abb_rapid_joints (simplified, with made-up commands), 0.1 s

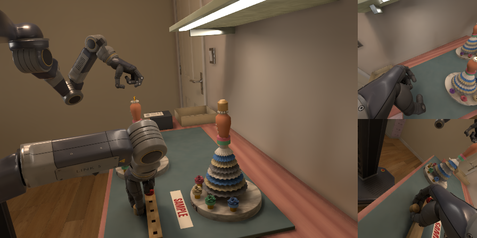R joints 69 54 -88 85 92 -85 -87, 399 -239 870, 0 0 -100, -18 98 1, 21, tips 15 28 125, 24 64 126, 6 63 125, -10 40 66, -22 39 60. L joints 75 58 -56 125 70 -93 38, 408 234 1102, 0 -34 -94, -100 0 0, 22, tips 17 -21 107, 17 -72 108, 6 -44 74, -10 -40 66, -21 -39 60. Torso joints 630. Base. Camera 422 -805 1245, 16 95 -27, 98 -19 -7
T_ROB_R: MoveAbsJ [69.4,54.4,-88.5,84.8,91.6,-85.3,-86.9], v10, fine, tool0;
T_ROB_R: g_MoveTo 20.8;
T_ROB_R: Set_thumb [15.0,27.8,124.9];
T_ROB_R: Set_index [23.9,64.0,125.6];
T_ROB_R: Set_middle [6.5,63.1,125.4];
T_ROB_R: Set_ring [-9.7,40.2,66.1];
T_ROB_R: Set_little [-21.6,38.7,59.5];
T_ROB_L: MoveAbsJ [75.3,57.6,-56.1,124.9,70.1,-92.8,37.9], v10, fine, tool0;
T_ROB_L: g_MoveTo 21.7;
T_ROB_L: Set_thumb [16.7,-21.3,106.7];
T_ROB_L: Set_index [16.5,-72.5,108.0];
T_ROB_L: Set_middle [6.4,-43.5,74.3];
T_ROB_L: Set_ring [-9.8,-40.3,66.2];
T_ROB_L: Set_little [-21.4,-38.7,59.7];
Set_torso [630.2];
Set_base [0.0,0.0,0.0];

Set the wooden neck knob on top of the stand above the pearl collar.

T_ROB_R: MoveAbsJ [69.8,55.1,-87.5,86.5,92.2,-86.0,-84.6], v80, fine, tool0;
T_ROB_R: g_MoveTo 3.8;
T_ROB_R: Set_thumb [16.0,39.1,121.9];
T_ROB_R: Set_index [23.0,58.9,124.1];
T_ROB_R: Set_middle [6.5,60.8,123.9];
T_ROB_R: Set_ring [-9.7,40.2,64.1];
T_ROB_R: Set_little [-20.6,39.2,57.5];
T_ROB_L: g_MoveTo 21.9;
T_ROB_L: Set_thumb [16.3,-21.5,106.7];
T_ROB_L: Set_index [16.5,-72.8,108.1];
T_ROB_L: Set_middle [6.4,-43.5,74.4];
T_ROB_L: Set_ring [-9.9,-40.4,66.2];
T_ROB_L: Set_little [-21.2,-38.7,59.7];
